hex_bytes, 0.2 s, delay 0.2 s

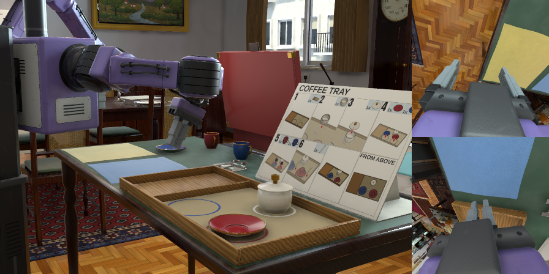R -91 247 1352, -37 89 -25, 74 45 50, 14. L -425 188 1849, 0 100 0, 58 0 -81, 94. Base. Camera 342, 0 17 99, 100 0 0

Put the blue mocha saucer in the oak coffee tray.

9078B97C86B67A76C6DA1800800800800800800000800800800
